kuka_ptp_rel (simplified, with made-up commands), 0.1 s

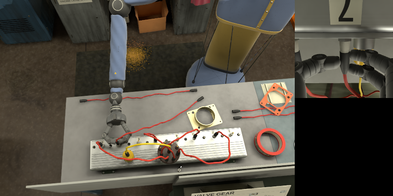R joints 63 57 -103 74 38 8 -1, 1030 -466 119, 91 42 0, -42 90 6, 14, tips 0 -18 156, 15 19 160, -15 19 160. Torso joints 764. Base. Camera 1238 -183 1350, -38 -17 -91, -34 94 -3

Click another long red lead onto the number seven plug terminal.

PTP_REL {A1 -0.05, A2 0.34, A3 0.00, A4 0.45, A5 0.07, A6 -0.04, A7 -0.16}
GRIP(24.4)
SET_thumb({thumb_x 0.0, thumb_y -3.2, thumb_z 1.1})
SET_index({index_x 0.0, index_y 1.7, index_z 0.1})
SET_middle({middle_x 0.0, middle_y 1.9, middle_z 0.2})
